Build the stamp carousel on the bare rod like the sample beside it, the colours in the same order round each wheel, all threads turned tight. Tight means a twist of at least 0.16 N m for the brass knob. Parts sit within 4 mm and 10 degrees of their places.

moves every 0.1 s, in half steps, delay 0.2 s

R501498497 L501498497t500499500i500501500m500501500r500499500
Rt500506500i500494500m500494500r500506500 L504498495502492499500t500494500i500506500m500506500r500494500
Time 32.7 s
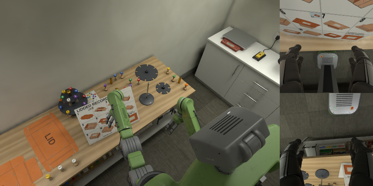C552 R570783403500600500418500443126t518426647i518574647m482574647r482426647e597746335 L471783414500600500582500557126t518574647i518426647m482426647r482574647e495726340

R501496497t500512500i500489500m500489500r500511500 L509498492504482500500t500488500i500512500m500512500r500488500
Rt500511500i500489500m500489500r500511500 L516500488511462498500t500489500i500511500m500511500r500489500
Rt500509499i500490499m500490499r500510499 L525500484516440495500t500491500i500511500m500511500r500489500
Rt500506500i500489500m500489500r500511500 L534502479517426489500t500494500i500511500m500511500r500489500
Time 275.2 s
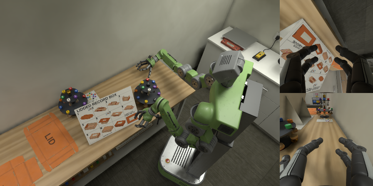C552 R511809557421531447444497583036t518487650i518539650m482532650r482397628e601777525 L506794415444583495508500400046t519531647i518469646m482469647r482531646e584797385

R473532442495494508500i500495498m500495497
R470530436495492508500
R467524433497490507500
R469520432497490507500
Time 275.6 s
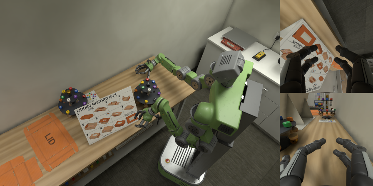C552 R507814549421526444441496581025t518492647i518533647m482526647r482397628e599780522 L506794415444583495508500400046t519531647i518469646m482469647r482531646e584797385

R471514435499490506500
R476508439498488504500
R485502457
hold
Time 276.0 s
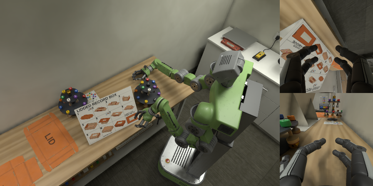C552 R500819535424522438436495577024t518492647i518531647m482525646r482397628e595783517 L506794415444583495508500400046t519531647i518469646m482469647r482531646e584797385

hold
hold
R502498499
hold
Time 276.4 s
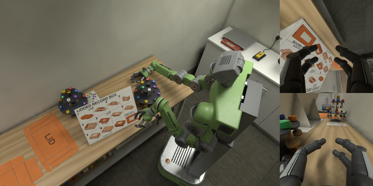C552 R498819530426521435433495574024t518492647i518531647m482525646r482397628e594784516 L506794415444583496508500400046t519531647i518469646m482469647r482531646e584797385

hold
R502498499
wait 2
R496498479501494502500
R490498461499492503500
R492498458498492501500
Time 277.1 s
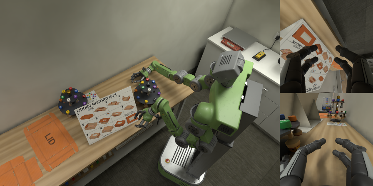C552 R498819530426521435433495574024t518492647i518531647m482525646r482397628e594784516 L506794415444583496508500400046t519531647i518469646m482469647r482531646e584797385

R497498462
R499496468498498501500
R499498472498500501500
R501498478498506501500
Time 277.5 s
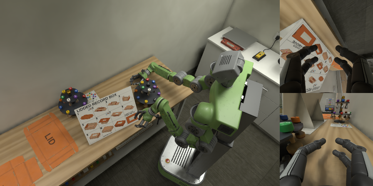C552 R496819522430520432430495571024t518492647i518531647m482525646r482397628e593786511 L506794415444583496508500400046t519531647i518469646m482469647r482531646e584797385

R502500485497510499500
R504498491497516499500
R504498495497518499500
R503502498496518498500
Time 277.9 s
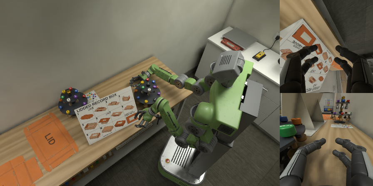C552 R496819518427519434432496574024t518492647i518531647m482525646r482397628e596790507 L506794415444583496508500400046t519531647i518469646m482469647r482531646e584797385

R503500501499518498500
R505500504501516502500
R507498507505514504500
R507498512506514506500
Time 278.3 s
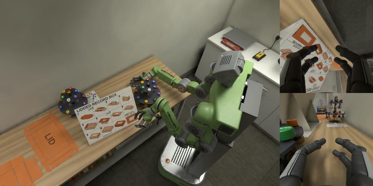C552 R496819518419519445444498583024t518492647i518531647m482525646r482397628e603796500 L506794415444583496508500400046t519531647i518469646m482469647r482531646e584797385

R507496515507516507500
R506498517507518507500
R506500517506516506500
R501504516507510503500
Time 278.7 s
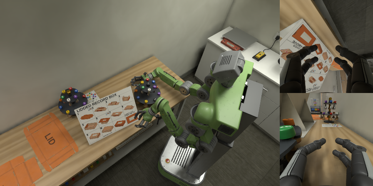C552 R497819521413518453452494587024t518492647i518531647m482525646r482397628e607798497 L506794415444583496508500400046t519531647i518469646m482469647r482531646e584797385

R494506513507506503500
R487502513506502501500
R485500514503498501500
R486496516
